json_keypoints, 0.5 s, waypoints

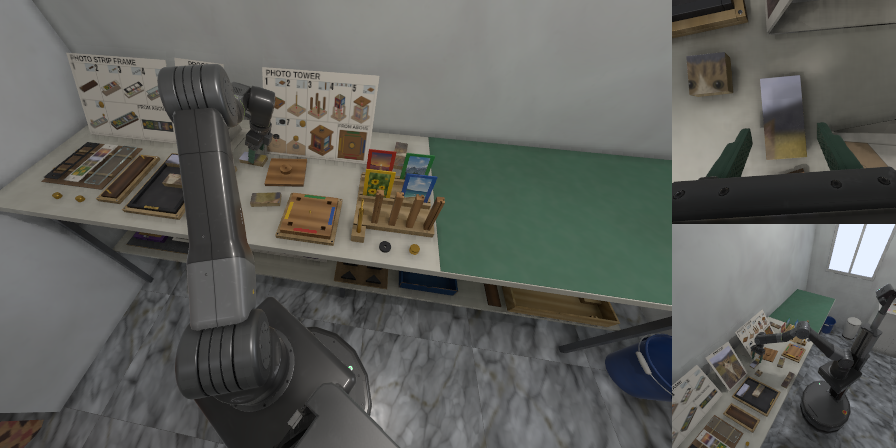R 618 -461 43, 33 15 -93, 42 -91 0, 71. Camera -120 -59 647, 38 -45 -81, -77 -64 0
{"arm": {"points": [578.2, -478.9, 154.4, 598.8, -419.2, 42.6, 636.5, -501.9, 42.4]}}

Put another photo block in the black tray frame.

{"arm": {"points": [583.2, -476.3, 138.1, 610.4, -430.9, 26.4, 635.2, -485.4, 26.3]}}
